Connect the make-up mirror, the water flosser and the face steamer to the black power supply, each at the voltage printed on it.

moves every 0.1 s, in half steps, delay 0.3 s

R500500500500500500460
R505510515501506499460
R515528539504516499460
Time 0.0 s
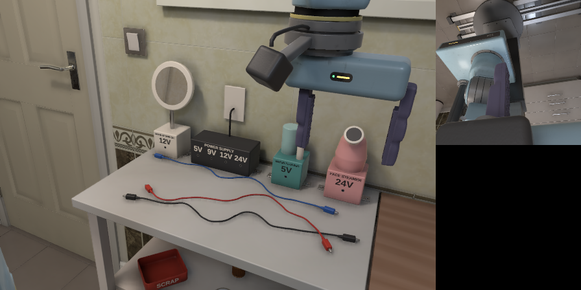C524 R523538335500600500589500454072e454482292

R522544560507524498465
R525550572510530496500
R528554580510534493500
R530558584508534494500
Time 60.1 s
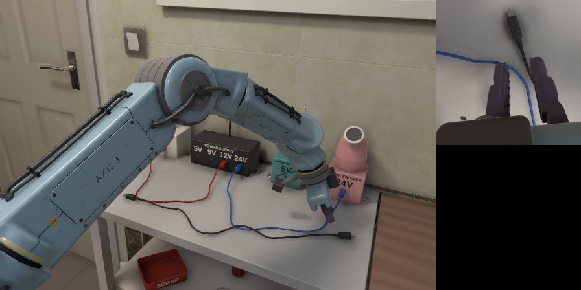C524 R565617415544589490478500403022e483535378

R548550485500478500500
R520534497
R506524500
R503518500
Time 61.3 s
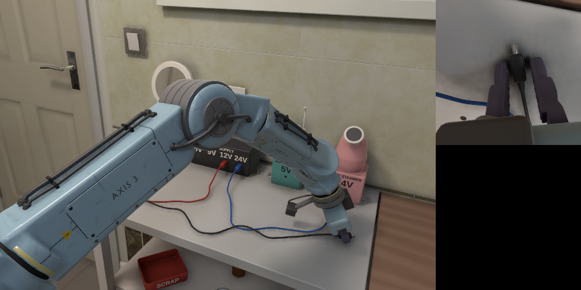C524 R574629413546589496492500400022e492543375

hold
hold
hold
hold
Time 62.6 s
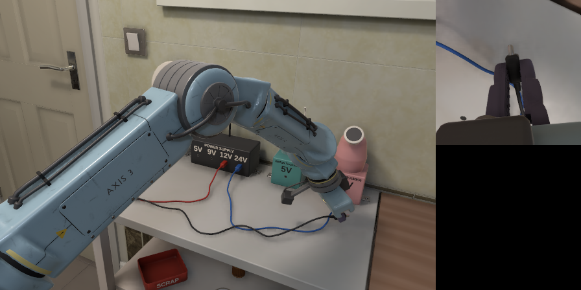C524 R571620418545589506514500401012e491535371

R468498553503462500500
R470500551503464500500
R470502551500464500500
R468504550500464500500
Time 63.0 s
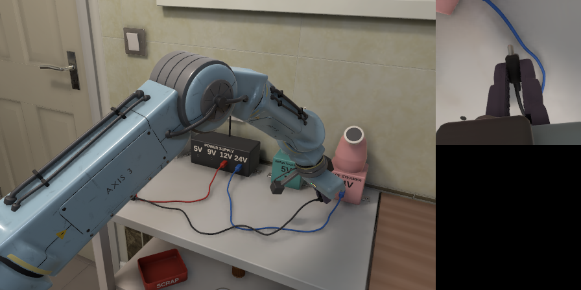C524 R563615431541589519544499410012e490533369

R471504547500464500500
R475502540500468500500
R478502534500474500500
R488500521501486501500
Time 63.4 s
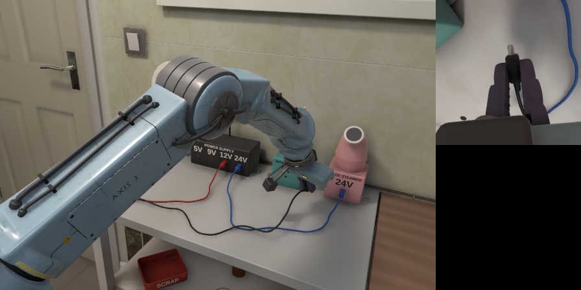C524 R556615442534589530567500426012e493535369

hold
hold
hold
hold
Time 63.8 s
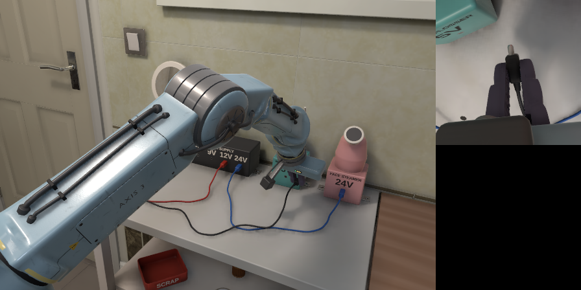C524 R552616449527589536580500440012e495539369

R485508516500490500500
R469516532500480500500
R464524540500476500500
R468524539501478499500
R481522531501486499500
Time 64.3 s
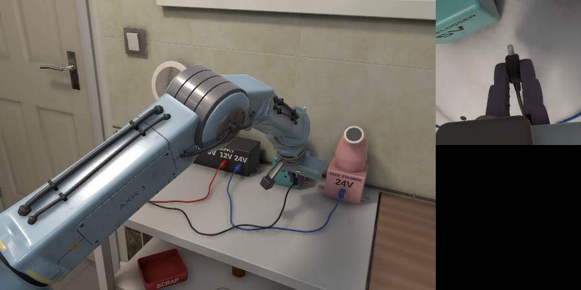C524 R552616449527589537580500441012e495540369

R493512521
R500506508
hold
hold
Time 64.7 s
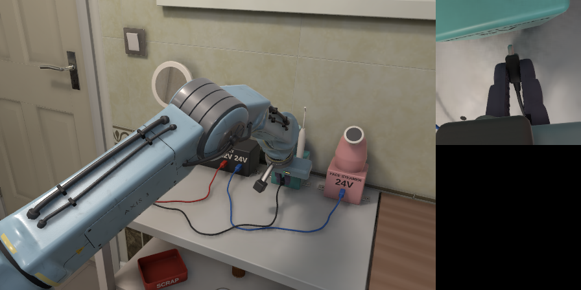C524 R545621459520589541589500455012e495545373

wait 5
R501498501
R503500506
R504502510
R504502510
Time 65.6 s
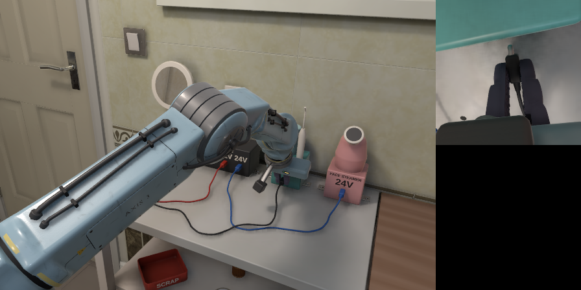C524 R545622460520589541590500455012e495546374

R503500508
R504498510
R504498513
R507498515503500497500
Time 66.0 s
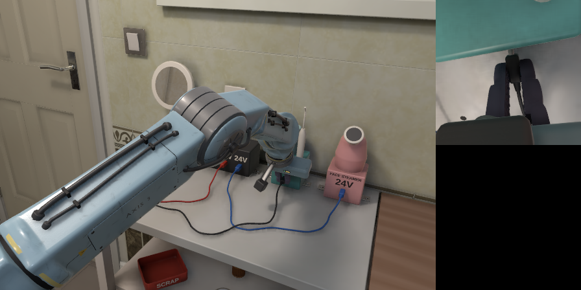C524 R545622461520589541589500455012e495549375

R509498517
R510498518
R512498522506500497500
R512498522
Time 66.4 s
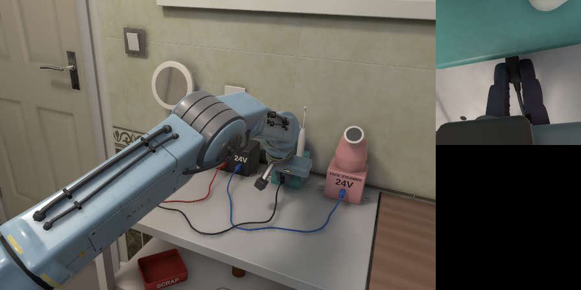C524 R546622462520589540589500455012e495550376

R512498522507498496500
hold
hold
hold
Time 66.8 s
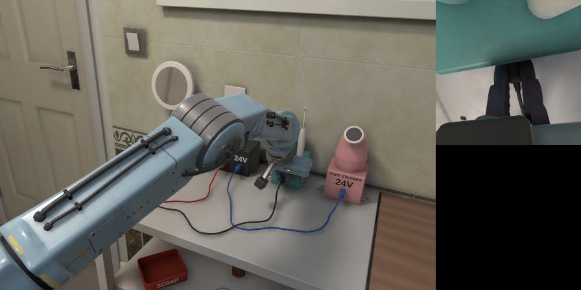C524 R546622463520590540589500454012e495552377

hold
R504498507503498497500
R500498500501498499500
hold
R499498499500500500500
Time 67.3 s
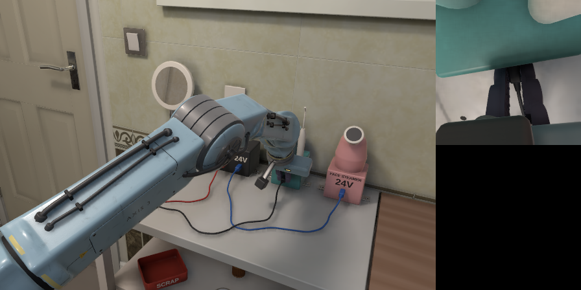C524 R546622463520589541589500455012e495552377

hold
hold
R499498499500500500510
hold
R500498500
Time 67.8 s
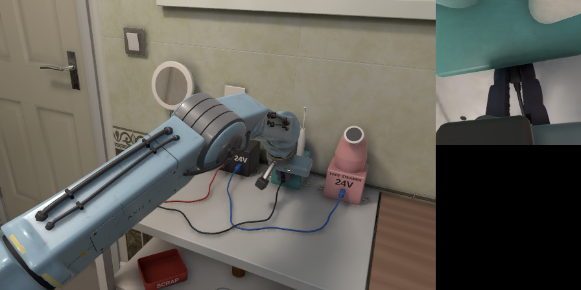C524 R546622463520589541590500455012e495551377

hold
hold
hold
R493486493500494500500e508486483
R484472485500484500500
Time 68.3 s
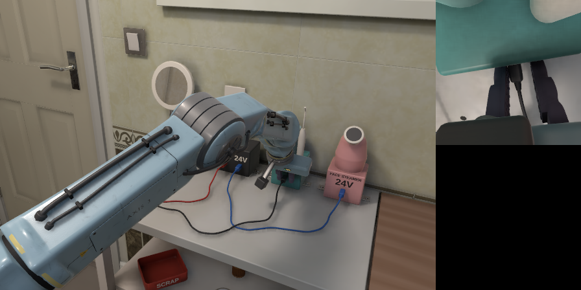C524 R546622463520589541590500455022e495551377

R469472481500474500500
R452484484500468500500
R439490486500464500500
R433492483500462500500
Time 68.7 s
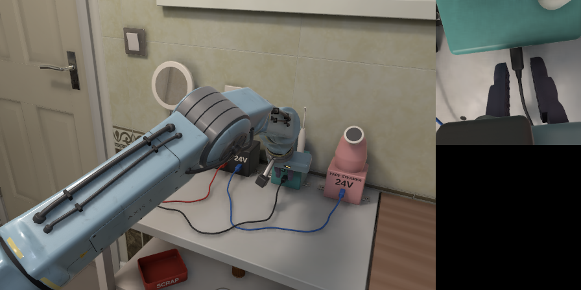C524 R544618461517589542593500463022e496548374

R429496482500464500500
R428500483500464500500
R423500484500464500500
R426500484499464501500
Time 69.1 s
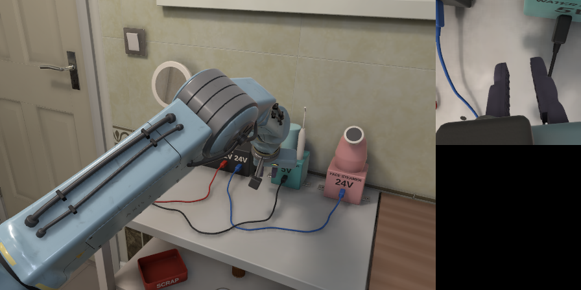C524 R530616458505589545599500489022e498540366

R425498483499462501500
R425500483500464500500
R425500483500464500500
R425500483500464500500
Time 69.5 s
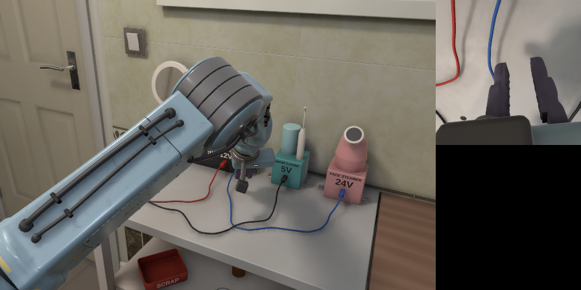C524 R515616455494589545599500514022e498535361

R425502483500464503500
R425500483500462503500
R426500484500462500500
R426500484500464500500
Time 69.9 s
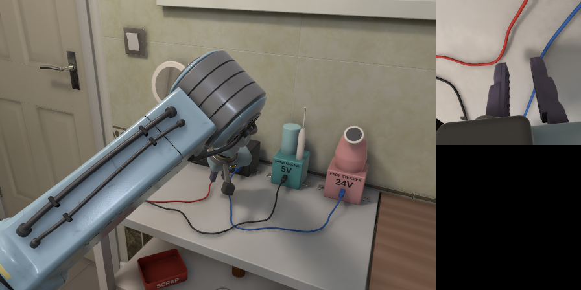C524 R497616450481589541590500543022e499532358

R426502484500464500500
R428502483500464500500
R425500483500464500500
R428500486499464501500e499510513
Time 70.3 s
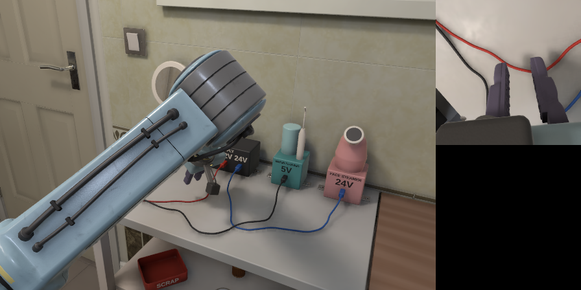C524 R480616447470589534574500567022e499532358

R430502486499464501500
R436504486500464500500
R440504487500468500500
R453506491500476500500
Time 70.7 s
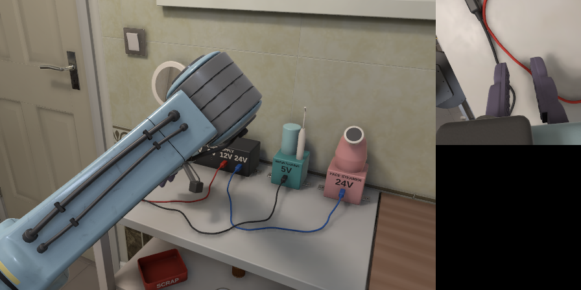C524 R464616444461589524553500585022e498533360

R472504495500486500500
hold
hold
hold
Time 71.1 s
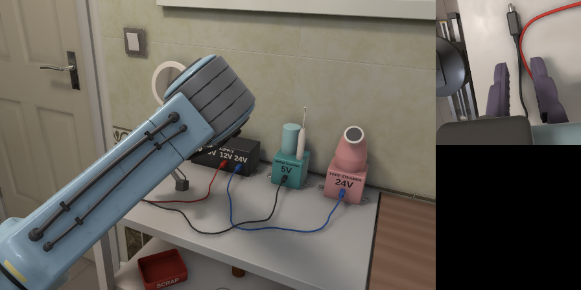C524 R452617441457589515534500594022e496535364

R478510509
R452520518
R441528524
R448532522
R469534512
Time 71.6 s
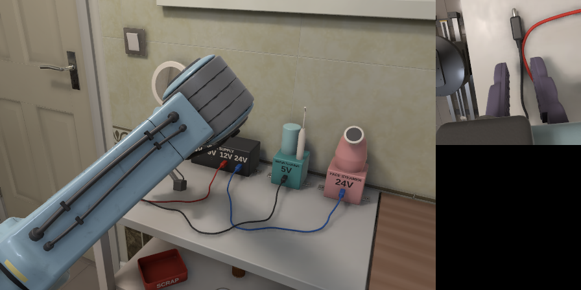C524 R452617441457589515533500594022e495535366

R490534504
R503526500
R504516499
R510506496
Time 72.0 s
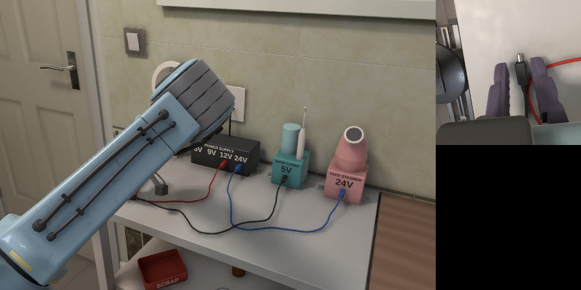C524 R440625446457589515533500594022e490538374

R514502494
R513502496
R510502498500500500497
R506502503
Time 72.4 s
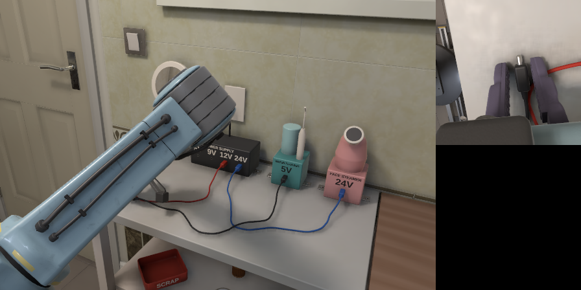C524 R441629446457589515533500594022e491541375

R504502507
hold
hold
hold
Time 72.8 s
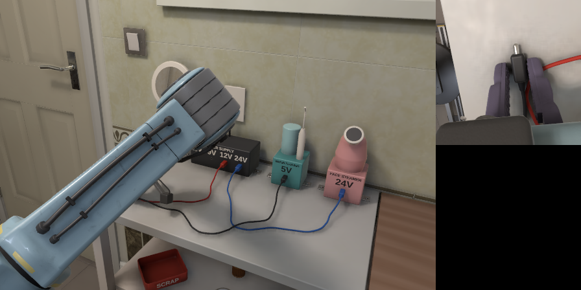C524 R443629445457589515533500594019e492541374

R500502500500500500481
hold
hold
hold
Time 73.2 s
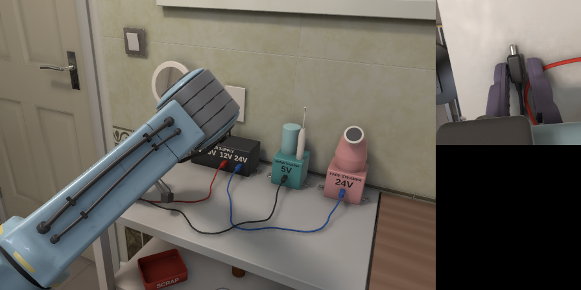C524 R443629446457589515533500594019e492541374

hold
hold
hold
hold
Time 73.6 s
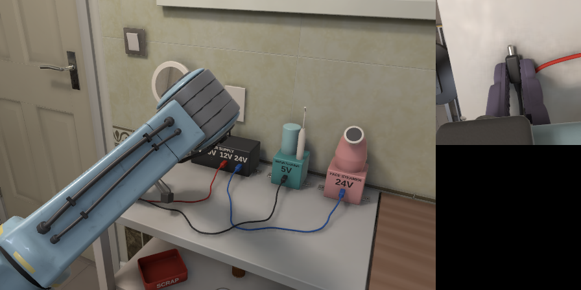C524 R443629446457589515533500594012e492541374

R500488500500508500500
R501474501500516500500
R510460510500524500500
R519456518499532501500
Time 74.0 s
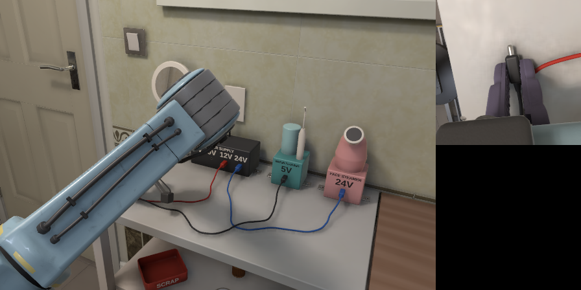C524 R443629446457589515534500594012e492541374

R527456524500534500500
R532460528500536500500
R535472530500536500500
R536484532500536500500e486486500
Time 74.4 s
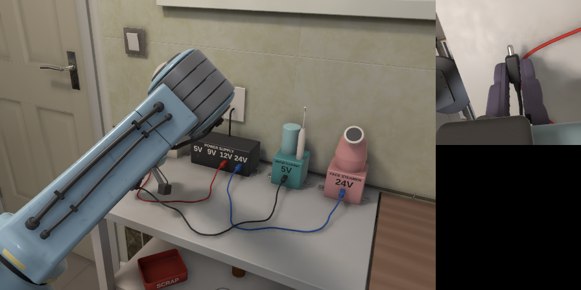C524 R446620449461589523552500585012e490534371

R536492532500536500500e485490505
R537496530500536500500e483490509
R537498533501536499500e479490513
R537500533500536497500
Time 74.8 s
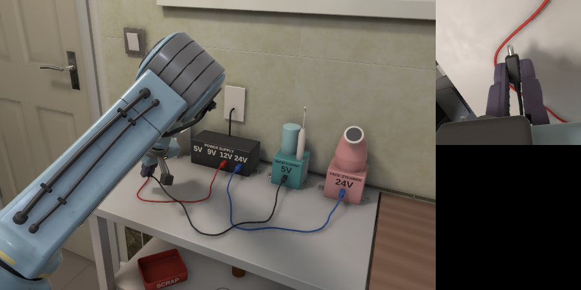C524 R454615455469589533574501568012e486529370

R537502533499536499500
R540500533500536500500
R540502533500534500500
R539502532500536500500
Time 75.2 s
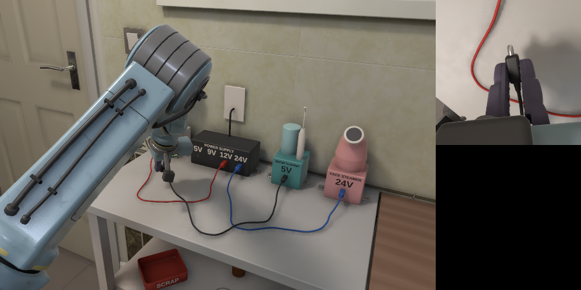C524 R461615461478589540588500548012e482527372

R536504532500536500500
R537502533501536499500
R539504532501536499500
R539502532500536500500
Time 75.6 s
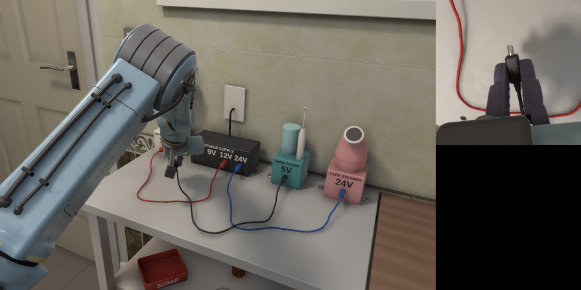C524 R470615469489589544597501523012e476527377

R537502530499536499500
R534502528499534499500
R530502526500530500500
R526502522500524500500
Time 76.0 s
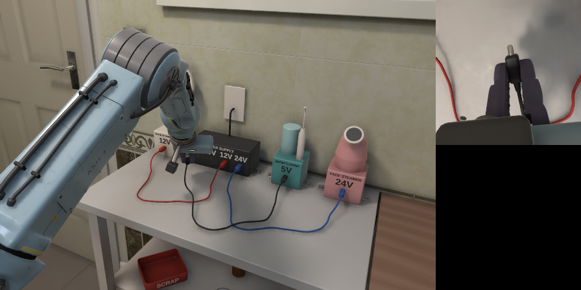C524 R479616476502589546600500495012e470529383

R516500512500514500500
hold
hold
hold
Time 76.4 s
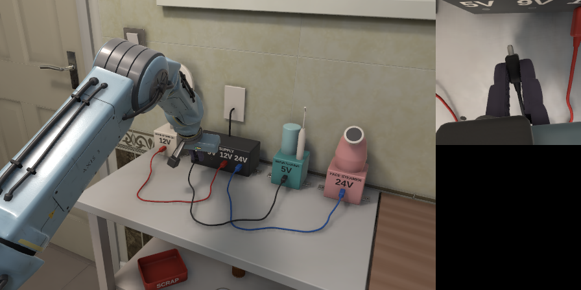C524 R486616482513589543596500472012e465533388

R490506516500510500500
R482514530500518500500
R477524539500522500500
R482524536500520500500
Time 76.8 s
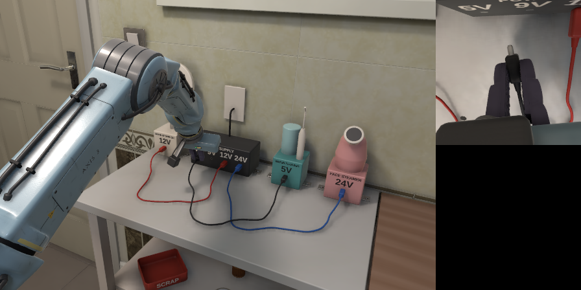C524 R486616482513589543595500470012e464533389

R489520528500512500500
R498512520
R502504510
hold
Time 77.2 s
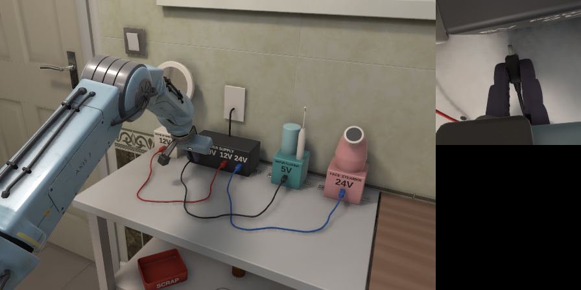C524 R482621490519589541590500456012e457540396

hold
hold
R501500501
R503500506
R503500508
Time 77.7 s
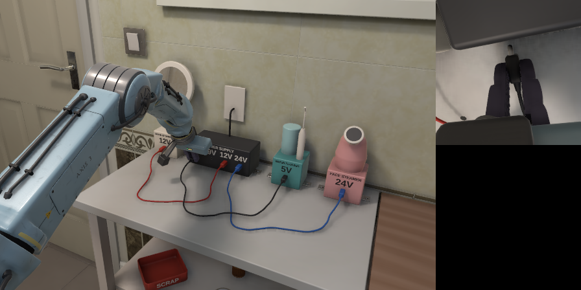C524 R482622492520589541590500456012e456543398

R504500510
R504500510501500499500
R506500511
R507500513
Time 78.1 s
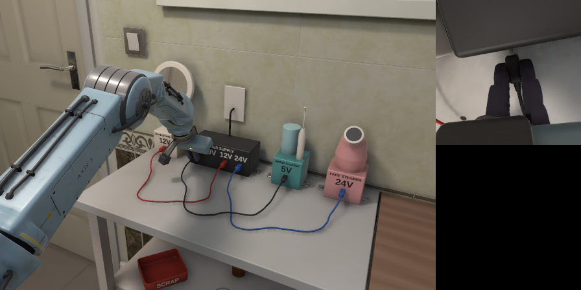C524 R482622493520589541590500456012e456545399

R507498515
R507498518504500499500
R510498521
R512498522506498497500
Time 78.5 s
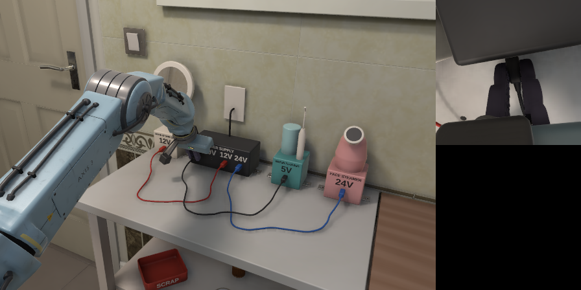C524 R483622494520590540589500455012e456547400

R510498524507496496500
R509498522
R509498520
hold
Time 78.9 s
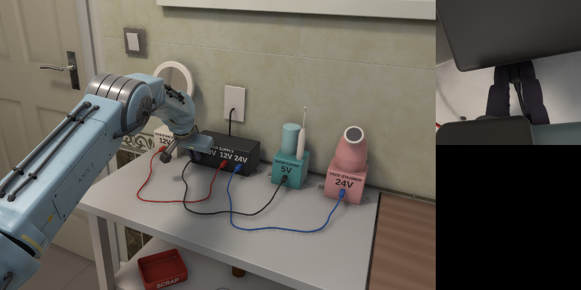C524 R483622495520590539589500454012e456548400

hold
R503498508504498499500
R499498501503498500500
R499498499
hold
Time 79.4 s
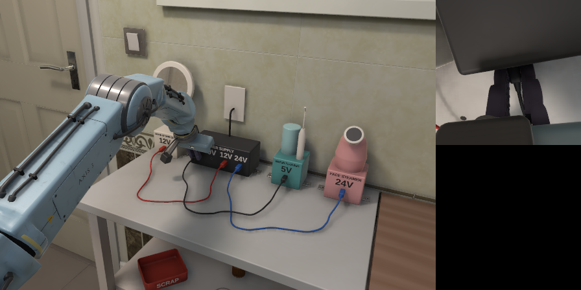C524 R484622495520589540589500455012e456549400

R499498499500500500500
hold
hold
R499498499500500500510
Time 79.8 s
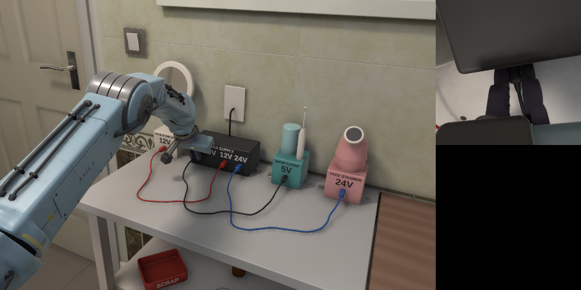C524 R484622495520589541589500455012e456547400

R497498500
hold
hold
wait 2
R496486493
